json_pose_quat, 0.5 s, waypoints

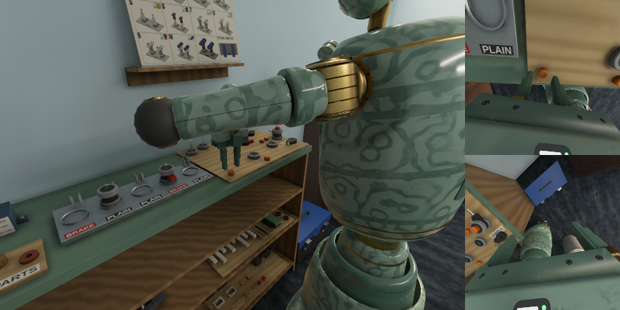R 410 -377 177, 0 0 -100, -38 -93 0, 110. L 394 229 49, 0 1 -100, -17 -99 -1, 36. Base. Camera -105 662 371, 69 -61 -40, -67 -74 -2
{"right": {"position": [0.410, -0.377, 0.177], "rotation": [0.000, -0.981, 0.191, 0.002], "gripper": 0.110}, "left": {"position": [0.394, 0.229, 0.049], "rotation": [0.003, -0.996, 0.084, 0.002], "gripper": 0.036}, "base": [0.000, 0.000, 0.000]}

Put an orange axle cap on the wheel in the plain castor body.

{"left": {"position": [0.394, 0.228, 0.024], "rotation": [0.002, -0.996, 0.084, 0.003]}}
